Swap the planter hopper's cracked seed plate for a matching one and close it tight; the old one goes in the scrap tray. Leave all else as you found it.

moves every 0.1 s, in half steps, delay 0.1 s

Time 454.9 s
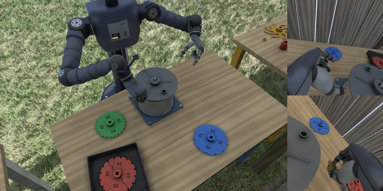C552 R484699404500600500576500435005t516534624i516563626m506544563r490542556l478541551e390684427 L548687457443564449433500574049t515497624i515409625m506456574r490460566l478461560e568708563

R548470586500516500500
R550480587500518500500
R550488587502518501500e571480506
R548500586502516501500e562460506
R542506577500514500500e551444505
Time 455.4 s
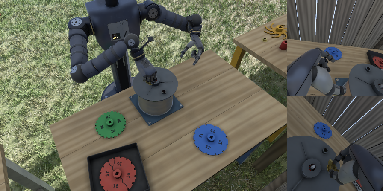C552 R497693428500600500564500423005t516534624i516563626m506545563r490543556l478542551e408678427 L548687457443564449433500574049t515497624i515409625m506456574r490460566l478461560e568708563

R524506545500510500500e530464505
Re511486502
hold
hold
R500498500
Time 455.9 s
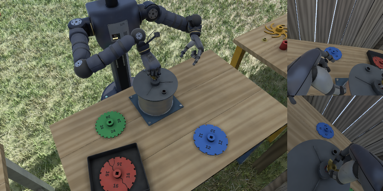C552 R502694436500600500560500420005t516534624i516563626m506545563r490543556l478542551e415670428 L548687457443564449433500574049t515497624i515409625m506456574r490460566l478461560e568708563

hold
R502500501
R502500501
hold
hold
R500508500
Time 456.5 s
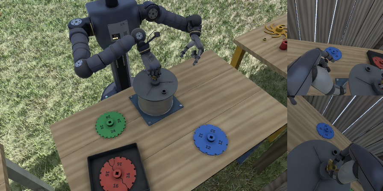C552 R502694436500600500560500420005t516534624i516563626m506545563r490543556l478542551e415670428 L548687457443564449433500574049t515497624i515409625m506456574r490460566l478461560e568708563

R500516500e494496499
R500520500e492492497
R499516502e492488497
R499510502
hold
